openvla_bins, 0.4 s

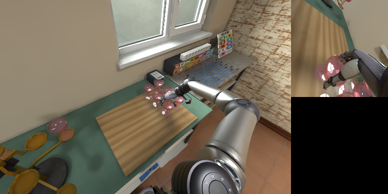R 147 52 766, 1 69 72, -99 -10 10, 75, tips 13 -11 103, 18 79 106, 3 76 105, -10 75 102. Base. Head -37 46. Camera 696, 0 -69 -72

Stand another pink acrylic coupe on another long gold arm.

106 122 97 128 126 128 192 127 128 128 128 128 128 128 128 128 128 128 128 128 128 128 128 128
